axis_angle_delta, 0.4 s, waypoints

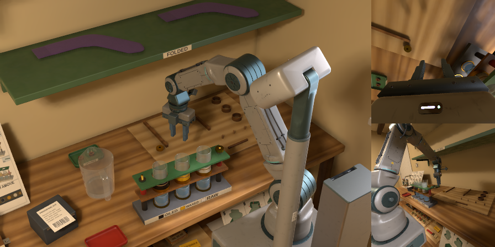R 546 106 136, 0 0 -100, -90 -44 0, 41. Base. Camera -764 872 1328, 68 -41 -60, -53 -85 -1

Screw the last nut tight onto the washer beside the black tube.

position: 9.8 3.0 -8.4; rotation: 0.00 -0.01 1.00 16.6
base: 0.0 0.0 0.0
